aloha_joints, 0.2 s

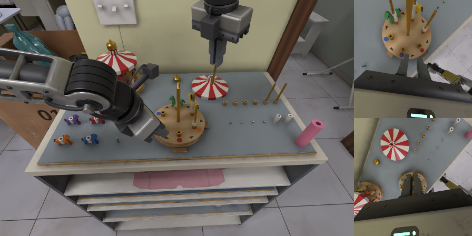R joints 114 22 -107 82 -77 88 101, 511 -111 208, 13 -12 -98, -69 -72 0, 5. L joints 97 39 -107 126 -112 53 41, 390 33 89, 29 -40 -87, -81 -58 0, 23. Torso joints 439. Base. Head -2 48. Camera 119 -2 430, 67 -2 -74, -3 -100 0
[1.700, 0.680, -1.869, 2.197, -1.955, 0.917, 0.710, 0.21, 1.993, 0.382, -1.860, 1.439, -1.341, 1.539, 1.760, 0.04, 0.439, 0.000, 0.000, 0.000, -0.027, 0.838]

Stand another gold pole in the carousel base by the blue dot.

[1.730, 0.826, -1.908, 2.148, -1.669, 0.815, 0.132, 0.21, 1.997, 0.298, -1.841, 1.414, -1.319, 1.552, 1.829, 0.00, 0.441, 0.000, 0.000, 0.000, -0.029, 0.838]
